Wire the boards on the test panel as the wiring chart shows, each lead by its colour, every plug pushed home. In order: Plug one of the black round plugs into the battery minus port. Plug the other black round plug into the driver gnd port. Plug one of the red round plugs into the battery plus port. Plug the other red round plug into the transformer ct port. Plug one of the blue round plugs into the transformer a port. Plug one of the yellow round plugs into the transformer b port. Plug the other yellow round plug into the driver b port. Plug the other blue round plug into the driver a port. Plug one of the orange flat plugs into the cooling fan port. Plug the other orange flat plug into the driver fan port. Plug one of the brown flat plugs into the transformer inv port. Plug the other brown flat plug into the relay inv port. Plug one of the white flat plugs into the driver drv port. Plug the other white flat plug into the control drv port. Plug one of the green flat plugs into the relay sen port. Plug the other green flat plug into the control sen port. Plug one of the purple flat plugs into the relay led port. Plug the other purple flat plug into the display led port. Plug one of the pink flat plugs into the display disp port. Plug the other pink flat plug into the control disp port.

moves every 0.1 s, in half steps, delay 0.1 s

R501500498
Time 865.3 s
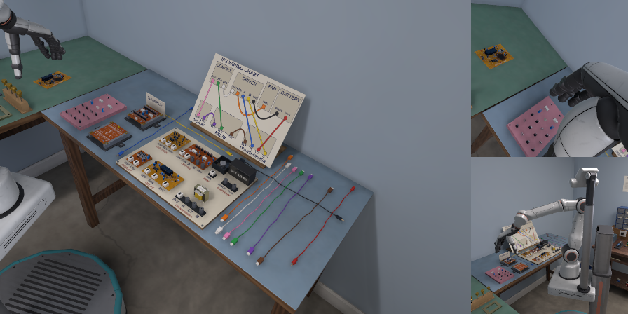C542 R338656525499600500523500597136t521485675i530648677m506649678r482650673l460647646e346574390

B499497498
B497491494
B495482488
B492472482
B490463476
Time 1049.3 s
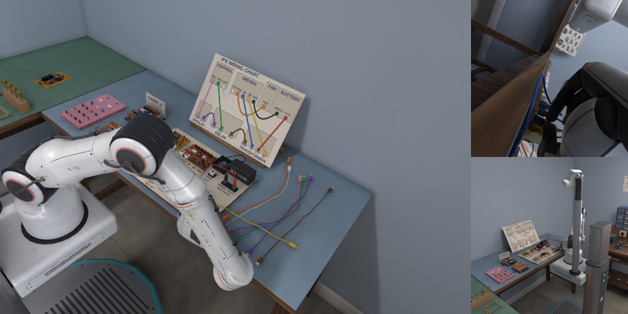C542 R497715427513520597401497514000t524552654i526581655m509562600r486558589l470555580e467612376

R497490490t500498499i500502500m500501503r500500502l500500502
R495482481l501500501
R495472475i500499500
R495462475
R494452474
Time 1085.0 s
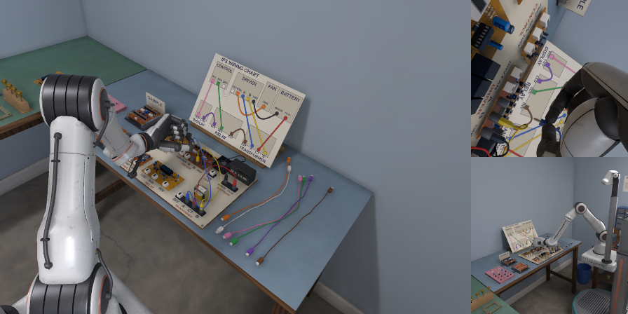C542 R484701487594527519480502598000t524554655i526577657m509563590r486561580l468559572e437595381

R503542497508502501500
R502534499
R500528497503500500500
R502522496
R500516497
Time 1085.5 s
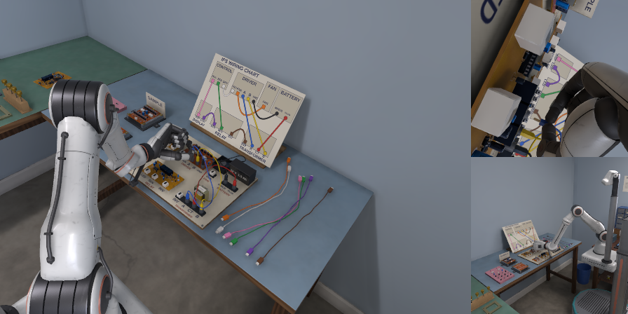C542 R485710487594527519481498598000t524554655i526577657m509563590r486561580l468559572e437600386

R500512497
R500508497
hold
hold
R502504496
R502510496
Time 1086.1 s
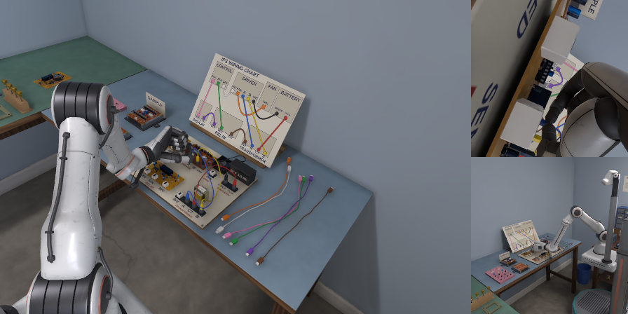C542 R484712487594527519480497598000t524554655i526577657m509563590r486561580l468559572e437602388

R502514496
R501516494
R501516494
R502520496
hold
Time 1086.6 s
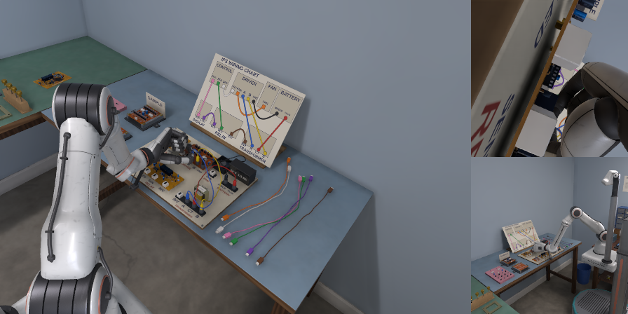C542 R484713487594527520481497598000t523554654i526577657m509563590r486561580l468559572e437604389

R502516493t506526485m500501499l501500500
R503510495
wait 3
R503504495t503513493i503486492
R503500495t501500500i500499500
Rt500499500i500501500
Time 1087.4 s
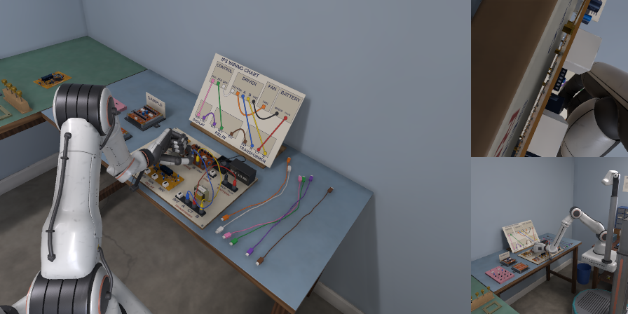C542 R484715487594527520480497598000t523554654i527577657m509564589r486561580l469560572e437604390

Rt499498500i499502500
Rt500498500i500502500
R502498496t500497500i500502500
R491490495t501493500i499509499m500498506r500499502l501498504
R479482494t501495500i498510499m500497510r500497509l500498504
